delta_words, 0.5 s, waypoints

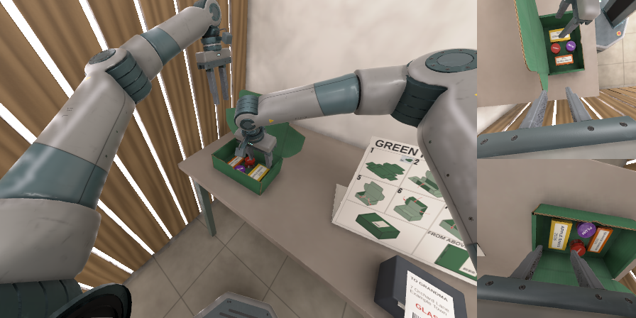R 86 431 463, 23 92 30, -80 0 60, 68. L -70 259 648, 11 99 -9, -62 0 -79, 45. Base. Head 13 42. Camera 527, 0 67 74, 100 0 0

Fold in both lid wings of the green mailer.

R right 52 up 107 near 13 tipnear 8 ccw 43 tipright 1 close 9 L right 11 down 2 away 14 B500500500
